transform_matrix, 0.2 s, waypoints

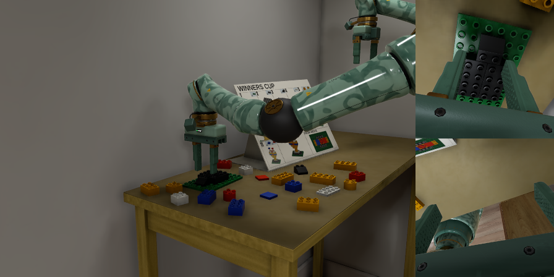R 543 -361 1134, 0 0 -100, 0 -100 0, 110. L 603 368 855, 0 0 -100, 98 19 0, 43. Base. Camera -168 1009 1134, 75 -63 -19, -65 -76 -2
right matrix: 1.000 0.000 -0.001 0.543 0.000 -1.000 0.000 -0.361 -0.001 0.000 -1.000 1.134; gripper: 0.110
left matrix: -0.190 0.982 0.004 0.603 0.982 0.190 0.000 0.368 -0.001 0.004 -1.000 0.855; gripper: 0.043
base: 0.000 0.000 0.000

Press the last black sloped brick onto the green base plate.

right matrix: 1.000 -0.001 -0.001 0.543 -0.001 -1.000 0.001 -0.361 -0.001 -0.001 -1.000 1.134
left matrix: -0.188 0.982 -0.004 0.583 0.982 0.188 0.003 0.345 0.004 -0.004 -1.000 0.865
